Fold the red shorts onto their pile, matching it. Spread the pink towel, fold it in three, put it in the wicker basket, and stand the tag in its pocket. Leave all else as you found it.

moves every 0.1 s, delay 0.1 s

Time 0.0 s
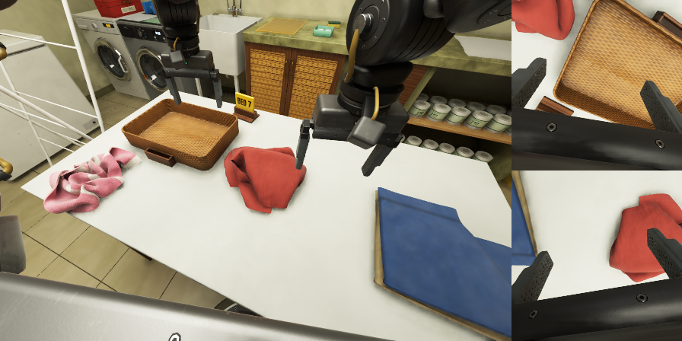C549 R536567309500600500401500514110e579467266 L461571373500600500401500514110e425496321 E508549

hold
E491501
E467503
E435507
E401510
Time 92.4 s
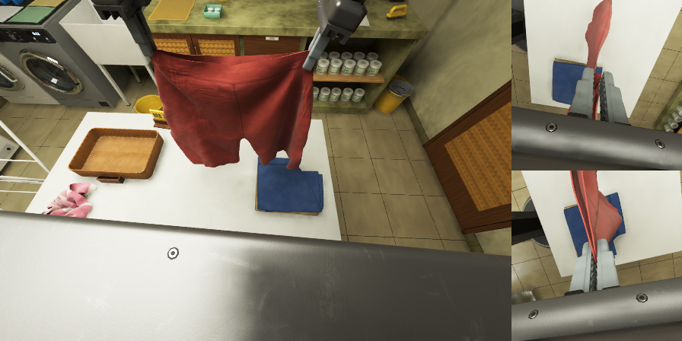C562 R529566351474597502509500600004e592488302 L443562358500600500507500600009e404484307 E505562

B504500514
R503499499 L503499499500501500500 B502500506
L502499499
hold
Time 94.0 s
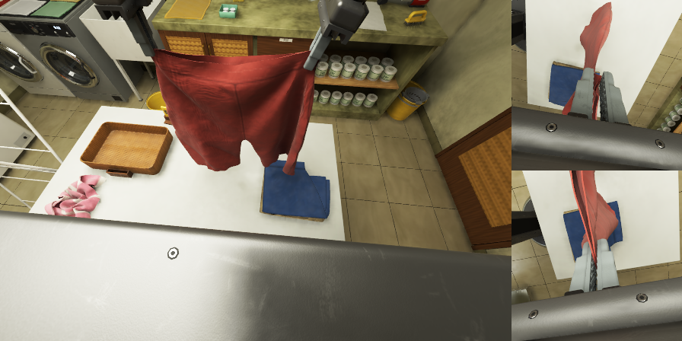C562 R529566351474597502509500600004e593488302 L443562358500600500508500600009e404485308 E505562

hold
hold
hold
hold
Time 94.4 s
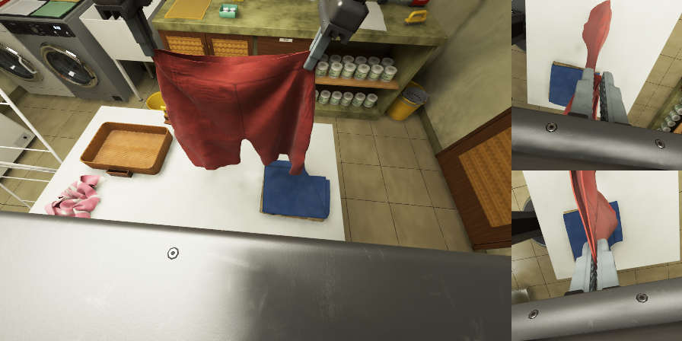C562 R529566351474597502509500600004e593488302 L443562358500600500508500600009e404485308 E505562

hold
hold
hold
hold
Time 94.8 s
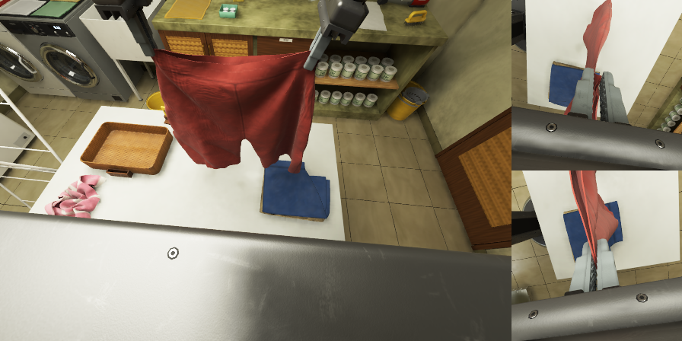C562 R529566351474597502509500600004e593488302 L443562358500600500508500600009e404485308 E505562

hold
hold
hold
hold
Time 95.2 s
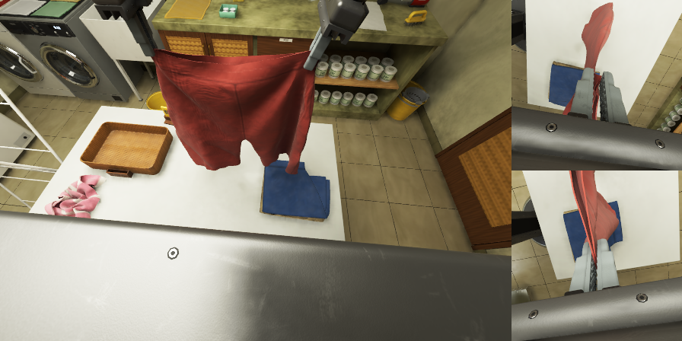C562 R529566351474597502509500600004e593488302 L443562358500600500508500600009e404485308 E505562

hold
hold
hold
hold
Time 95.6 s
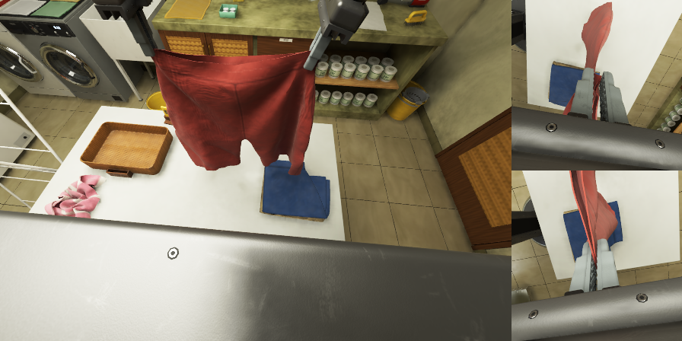C562 R529566351474597502509500600004e593488302 L443562358500600500508500600009e404485308 E505562

hold
hold
hold
hold
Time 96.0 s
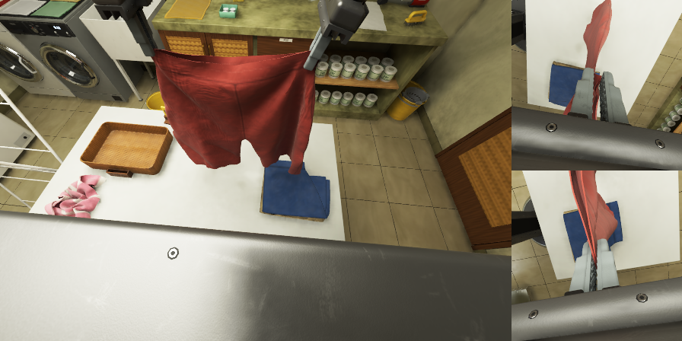C562 R529566351474597502509500600004e593488302 L443562358500600500508500600009e404485308 E505562

hold
hold
hold
hold
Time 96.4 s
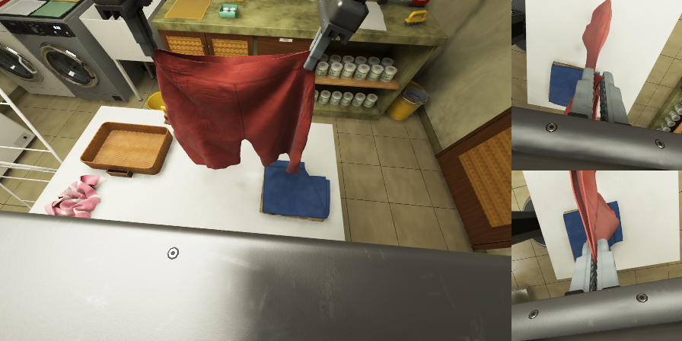C562 R529566351474597502509500600004e593488302 L443562358500600500508500600009e404485308 E505562

hold
hold
hold
hold
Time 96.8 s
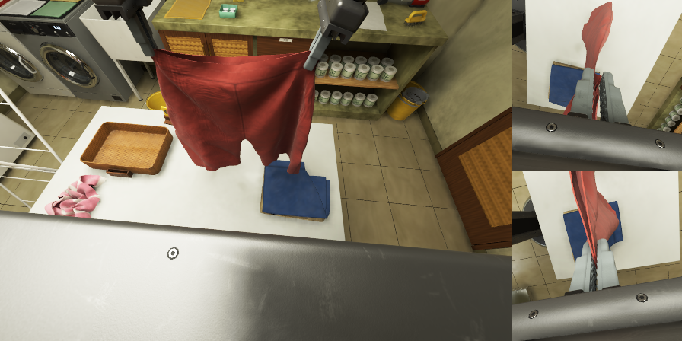C562 R529566351474597502509500600004e593488302 L443562358500600500508500600009e404485308 E505562

hold
hold
hold
hold
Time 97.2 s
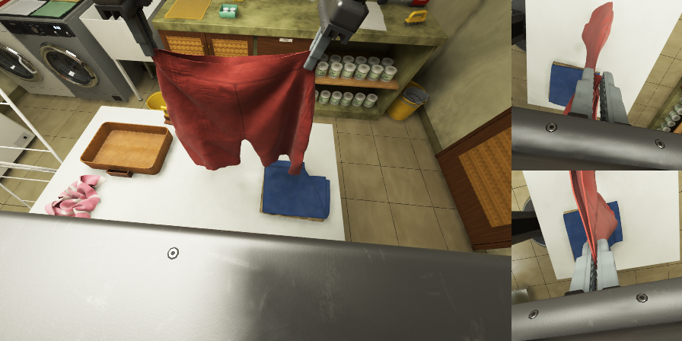C562 R529566351474597502509500600004e593488302 L443562358500600500508500600009e404485308 E505562

R501500501 L501499501
R507500506502500497500 L506500507502500500500
R513501513504501494500 L511501514505500500500
R517501518506501492500 L514501518507500500500
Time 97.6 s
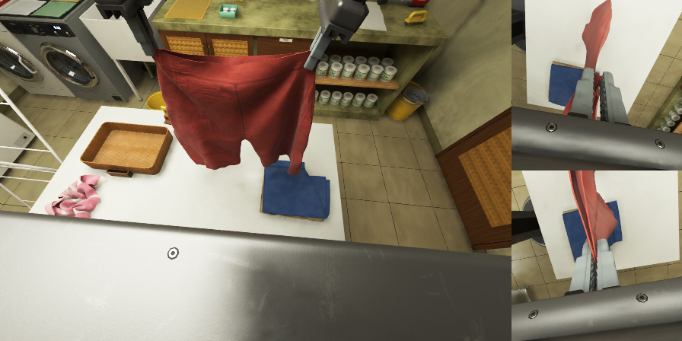C562 R530566351475597503509499600004e592488302 L444562359500600501508499600009e405485309 E505562

R518501519506501492500 L515501519507500499500
R518501518506501492500 L515501519506501499500
R517500518506501492500 L514501519506501499500
R517501518506501492500 L514501519507500500500
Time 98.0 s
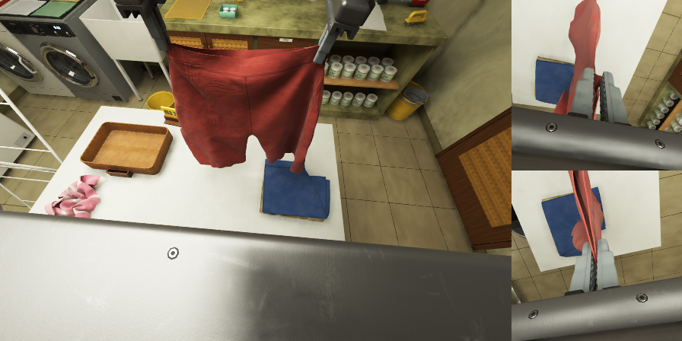C562 R537566359485598510510491599004e588486302 L449563366501600509509491599009e408486311 E505562

R517500518506501492500 L514501518507500500500
R518501518506501492500 L515501519507500499500
R518500518506501492500 L515501519507500499500
R518500517506501492500e494504505 L514501519507500499500
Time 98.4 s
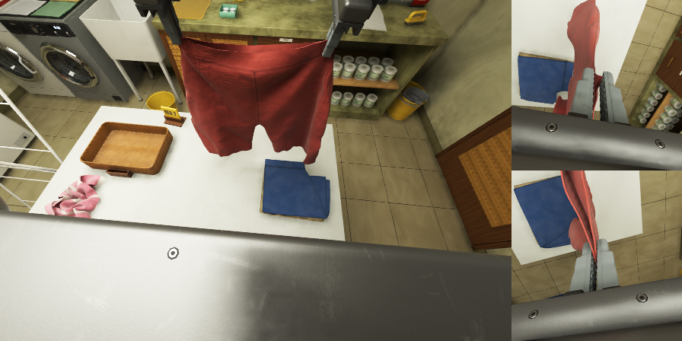C562 R544567366496598518509482598004e584485302 L455563374502598518509482598009e413487314 E505562

R517500517506501492500e495506506 L514501519507500500500
R517501518506501492500e496507508 L514501519507501500500
R518500518506501492500e495507508 L515501518506501500500
R518500518506501492500e495506507 L514501518506500499500
